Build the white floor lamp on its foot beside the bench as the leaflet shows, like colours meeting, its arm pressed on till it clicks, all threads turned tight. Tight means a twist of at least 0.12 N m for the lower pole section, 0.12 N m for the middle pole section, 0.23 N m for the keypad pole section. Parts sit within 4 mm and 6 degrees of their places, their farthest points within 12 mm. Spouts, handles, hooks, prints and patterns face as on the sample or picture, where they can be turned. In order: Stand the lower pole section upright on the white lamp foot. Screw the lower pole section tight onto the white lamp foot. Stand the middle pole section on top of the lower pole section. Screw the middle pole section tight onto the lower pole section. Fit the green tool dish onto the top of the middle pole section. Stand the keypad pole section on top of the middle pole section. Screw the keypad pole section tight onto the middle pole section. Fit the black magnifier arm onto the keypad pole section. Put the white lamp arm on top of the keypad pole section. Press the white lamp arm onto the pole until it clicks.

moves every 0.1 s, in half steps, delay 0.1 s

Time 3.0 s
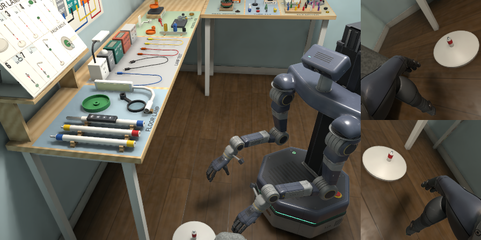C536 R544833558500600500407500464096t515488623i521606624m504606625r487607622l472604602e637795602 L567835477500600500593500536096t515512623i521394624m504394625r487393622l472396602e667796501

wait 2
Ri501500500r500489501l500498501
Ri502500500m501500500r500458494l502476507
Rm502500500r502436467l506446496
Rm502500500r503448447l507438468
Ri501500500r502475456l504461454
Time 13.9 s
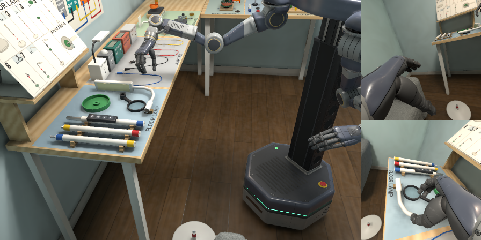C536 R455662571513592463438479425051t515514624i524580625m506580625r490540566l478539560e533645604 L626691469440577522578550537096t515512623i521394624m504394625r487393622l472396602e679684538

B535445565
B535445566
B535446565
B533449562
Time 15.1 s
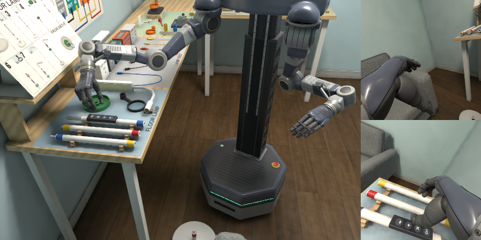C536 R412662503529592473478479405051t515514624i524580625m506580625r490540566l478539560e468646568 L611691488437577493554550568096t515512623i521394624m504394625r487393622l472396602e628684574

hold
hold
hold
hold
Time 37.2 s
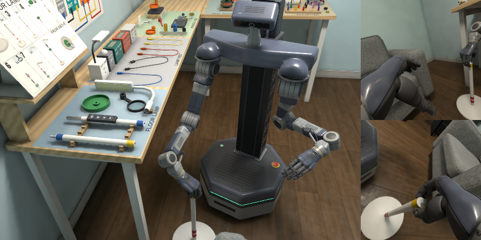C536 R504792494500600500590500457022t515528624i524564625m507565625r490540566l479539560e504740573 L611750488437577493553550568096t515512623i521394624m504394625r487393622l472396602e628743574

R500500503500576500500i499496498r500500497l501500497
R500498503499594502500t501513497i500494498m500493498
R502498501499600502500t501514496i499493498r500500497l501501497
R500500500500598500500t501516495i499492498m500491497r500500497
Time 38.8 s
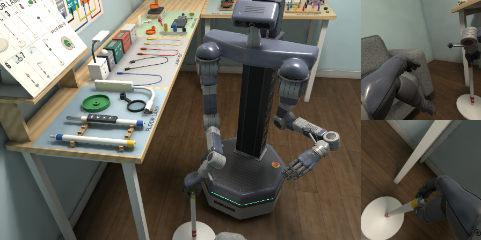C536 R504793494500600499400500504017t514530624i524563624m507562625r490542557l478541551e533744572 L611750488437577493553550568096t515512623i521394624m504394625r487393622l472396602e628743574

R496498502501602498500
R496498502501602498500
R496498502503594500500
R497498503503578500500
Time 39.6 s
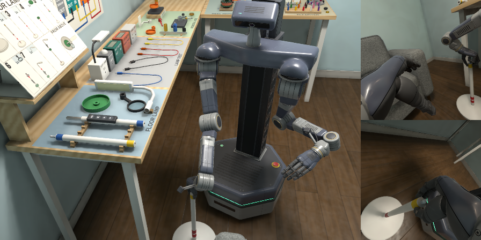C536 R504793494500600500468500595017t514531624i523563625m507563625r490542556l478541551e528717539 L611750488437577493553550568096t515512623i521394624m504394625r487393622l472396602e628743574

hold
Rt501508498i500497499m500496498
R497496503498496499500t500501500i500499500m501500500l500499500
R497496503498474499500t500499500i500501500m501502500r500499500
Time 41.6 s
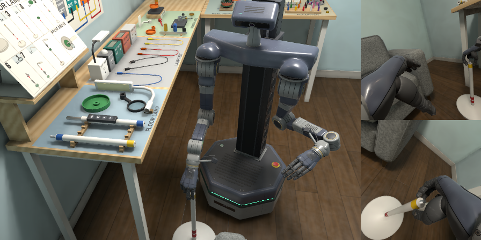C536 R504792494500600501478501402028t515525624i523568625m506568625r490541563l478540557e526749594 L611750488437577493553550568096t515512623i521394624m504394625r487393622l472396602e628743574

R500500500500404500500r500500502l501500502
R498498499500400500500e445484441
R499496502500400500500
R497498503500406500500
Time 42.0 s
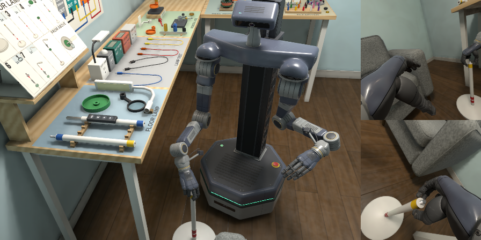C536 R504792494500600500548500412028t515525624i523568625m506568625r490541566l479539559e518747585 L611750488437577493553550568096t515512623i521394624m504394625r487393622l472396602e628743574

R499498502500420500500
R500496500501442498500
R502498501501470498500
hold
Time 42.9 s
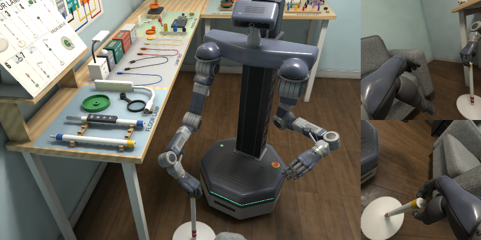C536 R504792494500600500591500458026t515526624i523567625m506567625r490541566l479539559e507740571 L611750488437577493553550568096t515512623i521394624m504394625r487393622l472396602e628743574

R499502502t500505500i500496500m500500499
R499502502t500504499i500499500m500498499
R499504502500504500500t501512496i499495498m500494497r500500498l500500498
R500504500500526500500t502519493i499491497m499489496r500500497
R500502500499554502500t502520493l501500497
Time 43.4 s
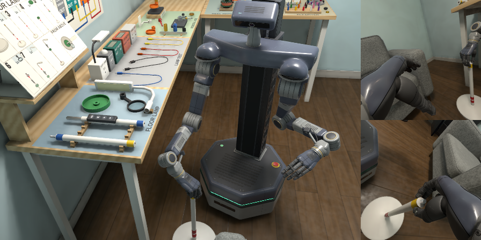C536 R504792494500600500590500457019t515530624i523564625m506564625r490541565l479539559e507740571 L611750488437577493553550568096t515512623i521394624m504394625r487393622l472396602e628743574

R500502503499578502500r500500497
R500502503500594500500i498491497m500491497r500500497l501501498
R500502500500600500500l500500498
R500502500500602500500r500500497l500500498
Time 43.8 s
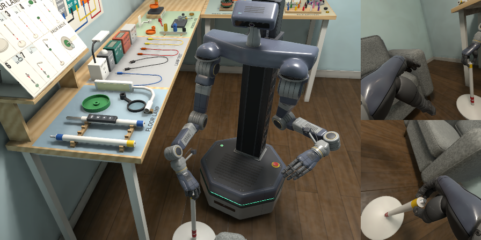C536 R504792494500600500555500417017t516531624i524564625m506563624r490541562l479539556e516747584 L611750488437577493553550568096t515512623i521394624m504394625r487393622l472396602e628743574

R500502500500596500500
R500502500499590502500t501519493r500501497l500501498e540506531
R499502502499588502500
R499500502499586502500e526500501
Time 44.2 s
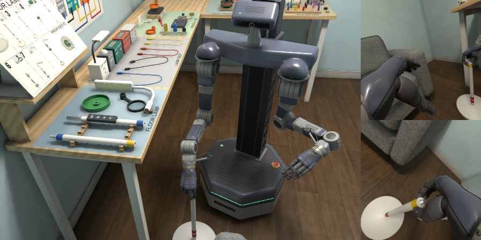C536 R504792494500600501486501401017t516531624i523563624m506562624r490541559l479540553e526749594 L611750488437577493553550568096t515512623i521394624m504394625r487393622l472396602e628743574

R499502502500588500500m500492497r500501498l500501498e527498481
R499502502500594500500
R499502502502600501500
R497502500502602501500
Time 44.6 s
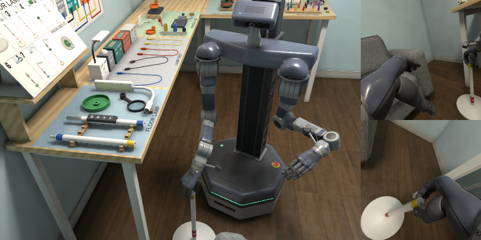C536 R504792494501600500427501432017t516531624i523563624m506562624r490542557l478541551e531749590 L611750488437577493553550568096t515512623i521394624m504394625r487393622l472396602e628743574

R497502500502602501500e531476414
R499502502502602501500
R499502502500602500500t501521493i499493498m500493498r499501500
R497502503500602500500
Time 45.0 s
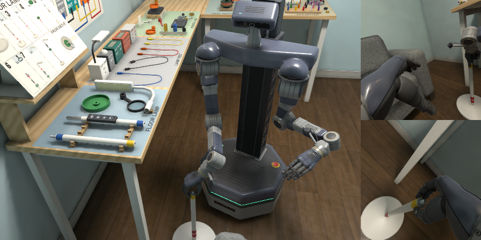C536 R504793494500600500400500503017t515530624i523563624m506562624r490542556l478541551e537744572 L611750488437577493553550568096t515512623i521394624m504394625r487393622l472396602e628743574

R497502503502602501500
R497502503503602500500
R497502503501594498500
R497500503500580500500
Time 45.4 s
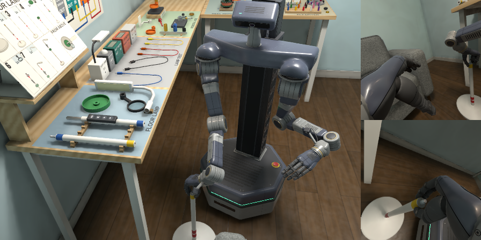C536 R504793494500600500430500572017t514530624i523563624m506563625r490543556l478541551e537729550 L611750488437577493553550568096t515512623i521394624m504394625r487393622l472396602e628743574

R497500503500558500500
R497500503500530500500
hold
hold
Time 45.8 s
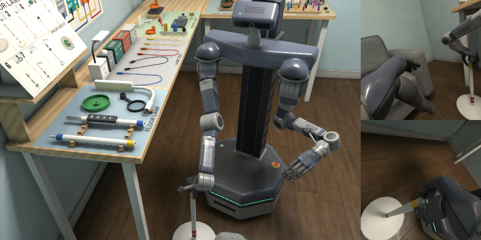C536 R504793494499600500467499595017t514530624i523563624m506563625r490543556l478541551e530717539 L611750488437577493553550568096t515512623i521394624m504394625r487393622l472396602e628743574

Rt502517495i499493498
R497498503500494497500t501507498i500497499m500497499
R497498503500472497500t500499500i500501500m500501500
R499498502500448500500t500498500i500502500m500502500
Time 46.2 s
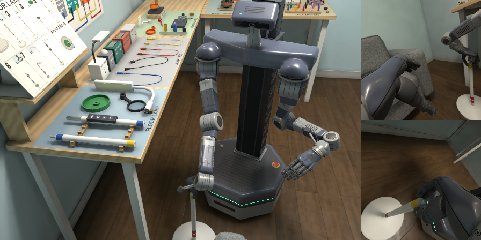C536 R504792494500600500466500594018t514530624i523563624m506563625r490543556l478541551e530718539 L611750488437577493553550568096t515512623i521394624m504394625r487393622l472396602e628743574

R499498502499424502500t500498500i500504500m500504500
R499500502499406502500
R500500503500400500500i500501500
R502498501500400500500i500499500
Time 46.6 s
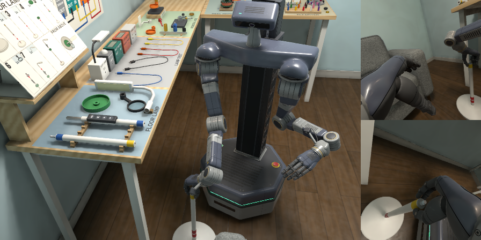C536 R504792494500600500422500563025t515526624i524566624m506566625r490543556l478541551e538733554 L611750488437577493553550568096t515512623i521394624m504394625r487393622l472396602e628743574

R500498500500400500500
R500498500500400500500
R499498502500400500500
R499498502498400499500
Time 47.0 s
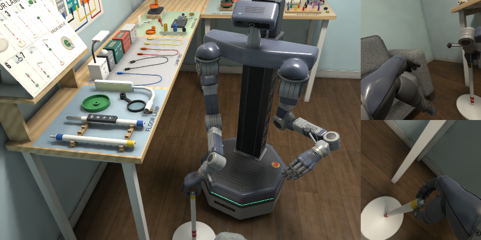C536 R504792494500600501400500491025t515526624i524565624m506567625r490543556l478541551e535745575 L611750488437577493553550568096t515512623i521394624m504394625r487393622l472396602e628743574

R499498502498404499500i500501500m500501500r500498502l500499502
R500498500500406500500t500499500r500497503l500499503
R498498499500408500500i500502500m500501500r500497503
R497496500498412499500r500499503e484502523
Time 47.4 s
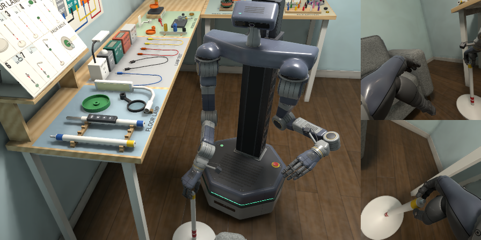C536 R504792494500600501434501425025t515526624i524566624m506567625r490541558l478540552e531749591 L611750488437577493553550568096t515512623i521394624m504394625r487393622l472396602e628743574

R497496500498414499500i500501501r500501504l500500502e475500508
R499500502498412499500i500501501r500501504e469498490
R497500500498410499500r500501503
R496498502500406500500r500500502l501500502
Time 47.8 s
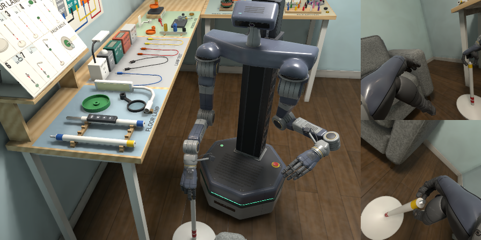C536 R504792494500600501495501400027t514526624i524568625m506568625r490540562l478540555e526749593 L611750488437577493553550568096t515512623i521394624m504394625r487393622l472396602e628743574

R499498502500400500500r500500502
R499498502500398500500r500500502
R497496500500406500500l500500502e436468430
R497496500498422499500
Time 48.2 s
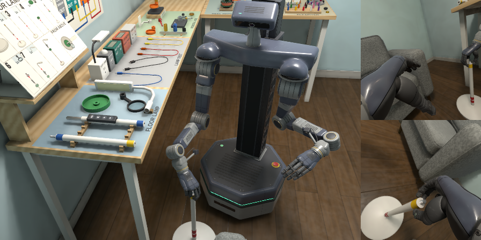C536 R504792494499600500564501423027t514526624i524568625m506568625r490541565l479540557e516746581 L611750488437577493553550568096t515512623i521394624m504394625r487393622l472396602e628743574

R499498502501442498500
R500498500501472498500
R499498502500492500500l500499501
hold
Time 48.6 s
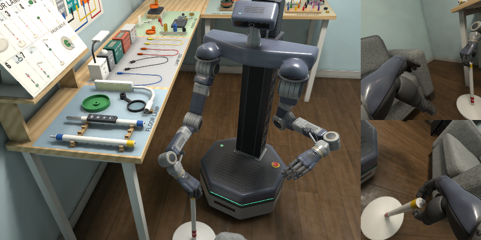C536 R504792494500600500591500458027t514526624i524568625m506568625r490541566l478540558e508740571 L611750488437577493553550568096t515512623i521394624m504394625r487393622l472396602e628743574

Rl501499501
R500500500t501504500i500495500m500496500
hold
R502502501i500495500m500496500
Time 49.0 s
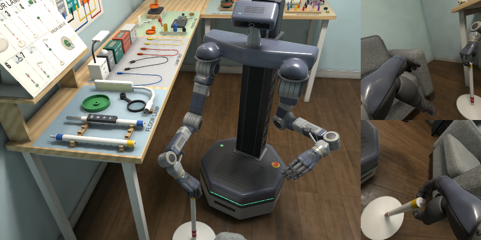C536 R504792494500600500591500458024t515527624i524566626m506566625r490541566l479539560e507740571 L611750488437577493553550568096t515512623i521394624m504394625r487393622l472396602e628743574

Rt500503501i500499500m500501500
R500504500t500501500i500498499m500499500
Rt501509497i499494498m500495498r500500499l500500499
R499502502500510500500t502516494i499490497m499491497r500500497l500500497
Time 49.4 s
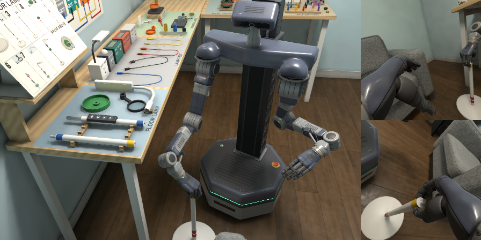C536 R504792494500600500591500458020t515529625i524564625m506565625r490541566l479539559e508740571 L611750488437577493553550568096t515512623i521394624m504394625r487393622l472396602e628743574

R500502503500536500500t501517495l501500497
R502500501500562500500i498490497r500500497
R500500500499582502500t502518494i498489497m500492497r500500497l501501498
R500502500499596502500t502519494l500500498
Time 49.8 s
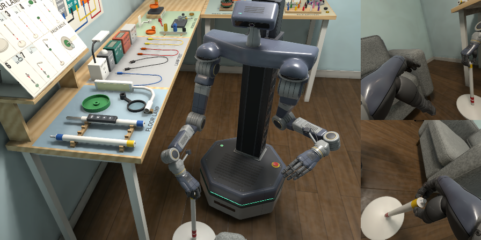C536 R504793494500600501572500430017t515531624i524563625m506563625r490540562l479539556e512744577 L611750488437577493553550568096t515512623i521394624m504394625r487393622l472396602e628743574

R499500502500600500500m500492497r500500497l500500498
R499500502500598500500l500500498
R500500500499594502500r500501497l500501498e541508542
R500500500499588502500e536504525
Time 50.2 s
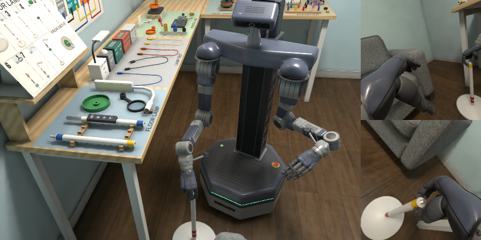C536 R504793494500600501505501400017t515531624i524563625m506563625r490540559l479540554e523749591 L611750488437577493553550568096t515512623i521394624m504394625r487393622l472396602e628743574

R499502502500586500500e529502509
R497500500500586500500r500501498l500501498
R499502502502588501500e523496475
R499502502502596501500
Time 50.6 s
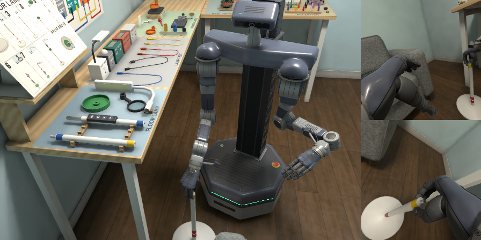C536 R504793494501600500443500418017t515530624i524562625m506562625r490542557l478541552e529749594 L611750488437577493553550568096t515512623i521394624m504394625r487393622l472396602e628743574

R499502502500600500500
R497502500500602500500t502520493r499501499l500501500
R497502500502602501500
R499502502502602501500
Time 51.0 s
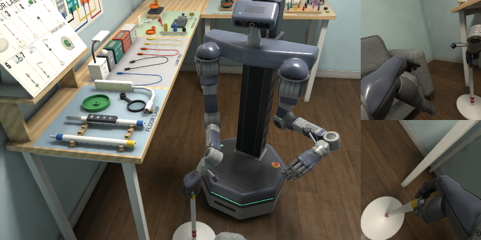C536 R504793494500600499402500480017t515530624i524562625m506562625r490542556l478542551e535747581 L611750488437577493553550568096t515512623i521394624m504394625r487393622l472396602e628743574

R497502503500602500500
R497502503501602498500
R497502503501600498500
R497502503501600498500
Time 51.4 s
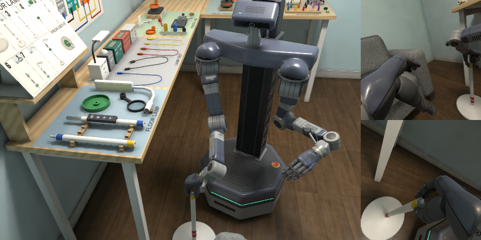C536 R504793494500600499416500554017t514530624i524562625m506562625r489543556l478542551e539736559 L611750488437577493553550568096t515512623i521394624m504394625r487393622l472396602e628743574

R497500503501592498500
R497500503501576498500
R497500503501548498500
R497500503498520499500
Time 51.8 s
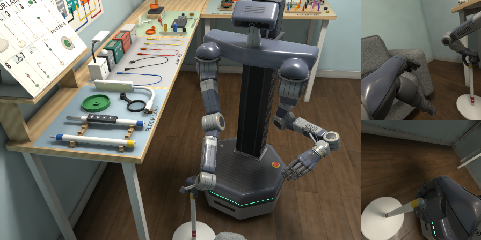C536 R504793494499600500463500593017t514530624i524562625m506562625r489543556l478542551e532720541 L611750488437577493553550568096t515512623i521394624m504394625r487393622l472396602e628743574

R497500503498506499500
hold
hold
Rt504519494i498491497m500494498
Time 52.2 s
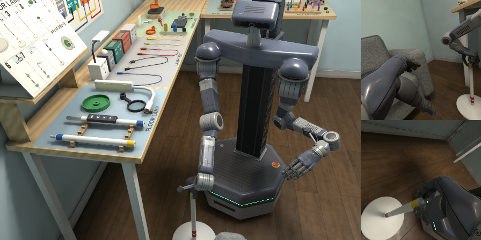C536 R504793494500600500468500595017t514530624i524562625m506562625r489543556l478542551e530717539 L611750488437577493553550568096t515512623i521394624m504394625r487393622l472396602e628743574

Rt502509498i499496499m500497499
R499498502500496500500t500499500i500501500m500501500
R499498502500472500500t499498500i500502500m500502500
R497498503498446499500t499498500i500503500m500503500
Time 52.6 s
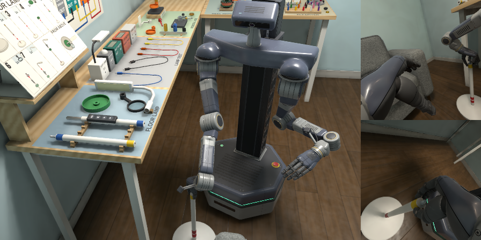C536 R504793494500600500464500593020t515529624i524563625m506563625r489543556l478542551e530717539 L611750488437577493553550568096t515512623i521394624m504394625r487393622l472396602e628743574

R497498503498424499500t500497500i500503500m500503500
R499500502500408500500e537574583
R502500501500400500500
R502498501500400500500
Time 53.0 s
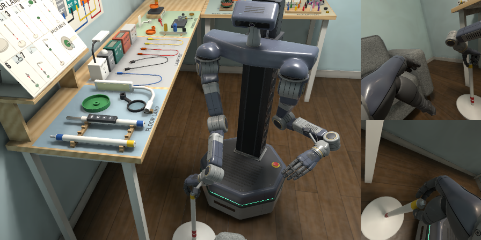C536 R504793494500600500417500555026t514525624i524566625m506566625r489543556l478542551e539732553 L611750488437577493553550568096t515512623i521394624m504394625r487393622l472396602e628743574

R500498500500400500500i500502500r500499502l500499501
R500498500500400500500m500501500r500499504l501498503
R500498500500400500500l501498506
R499498502500400500500r500499506l501499503
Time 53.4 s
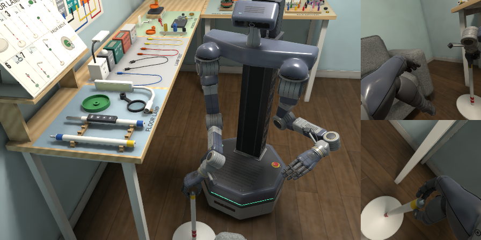C536 R504793494500600501402501481027t514525624i524568625m506567625r490542558l478541553e537745575 L611750488437577493553550568096t515512623i521394624m504394625r487393622l472396602e628743574

R499498502498402499500t501500500m501501500
R499498502498404499500r500501503l500500502
R499498502497408500500r500500502l500500503
R497498500497412500500r500500502l500500502e479504522
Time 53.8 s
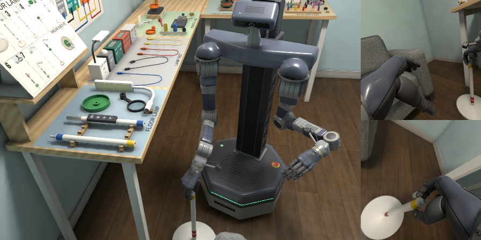C536 R504792494500600501441501419028t515525624i524568625m507568625r490541563l478540556e532749591 L611750488437577493553550568096t515512623i521394624m504394625r487393622l472396602e628743574

R498498499500414500500l500500502e473500504
R499498502500414500500l501500501e469498487
R499498502500410500500r500499501
R496500502500406500500l501499501
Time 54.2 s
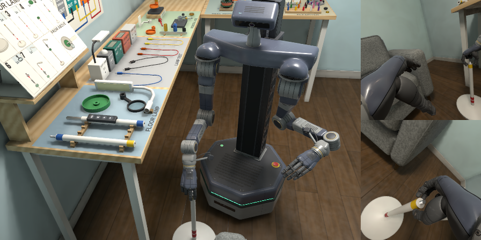C536 R504792494500600501503501400028t515525624i524568625m507568625r490541565l478540559e526749593 L611750488437577493553550568096t515512623i521394624m504394625r487393622l472396602e628743574

R499498502498400499500
R500498500500398497500
R500496500500406500500
R499496502500420500500
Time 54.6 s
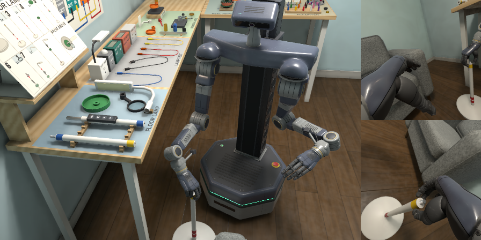C536 R504792494500600500571500429028t515525624i524568625m507568625r490540566l479539560e517746580 L611750488437577493553550568096t515512623i521394624m504394625r487393622l472396602e628743574

R499498502500442500500
R499498502500472500500
hold
hold
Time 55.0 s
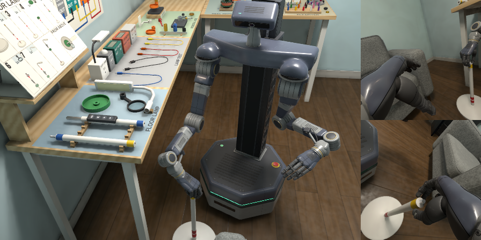C536 R504792494500600500591500458028t515525624i524568625m507568625r490540566l479539560e510740570 L611750488437577493553550568096t515512623i521394624m504394625r487393622l472396602e628743574

hold
R500500500t500504500i499495500m500496500
R500502500
R500502500t500504500i500495500m500496500
R500502500t500504500i500499500m500495500
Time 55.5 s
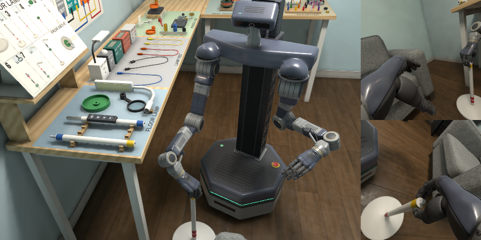C536 R504792494500600500591500458022t515528624i524565626m507565625r490540566l479539560e510740570 L611750488437577493553550568096t515512623i521394624m504394625r487393622l472396602e628743574

R499502502t499500500i500499500m499500500
R500504503500504500500t500508498i499495499m499497499r500500499l500500499
R500504503500526500500t501516495i499491497m499493497r500500497l501500497
R499502502500554500500t502520493i498489496m500491496
R500502500500578500500m500491496r500500497l501501497
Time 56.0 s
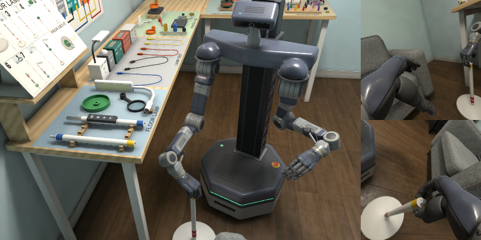C536 R504793494500600500587500450018t515530624i524563626m506564625r490540565l479539559e511742572 L611750488437577493553550568096t515512623i521394624m504394625r487393622l472396602e628743574

R500500500500594500500t503519494i498488497m500490497r500500497l501500497
R499500502500600500500m500491497
R499500502499600502500r500500497l500500498
R500500500499596502500r500501497l500500498
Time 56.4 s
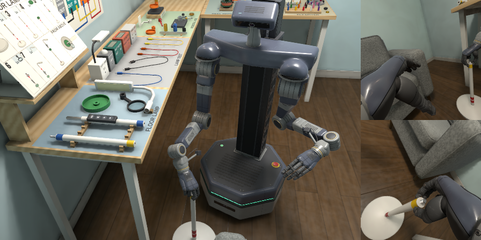C536 R504793494500600501538500407017t515531624i524563626m506563625r490540561l479539555e521748586 L611750488437577493553550568096t515512623i521394624m504394625r487393622l472396602e628743574

R500502500500592500500e533504533
R500500500500588500500t502520493i498489496r500501498l500501498
R499500502499584502500e526500501
R499502502499586502500e531498482
